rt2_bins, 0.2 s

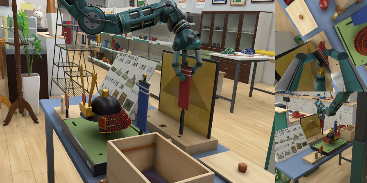R 586 -251 1026, 0 -18 -98, -48 86 -15, 2, tips 0 -7 150, 13 8 152, -5 3 151. Base. Camera -27 -951 1208, 49 83 -26, 86 -50 5

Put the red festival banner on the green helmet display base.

0 128 128 131 128 128 128 216 128 128 128 128 128 128 128 128 128 128 128 128
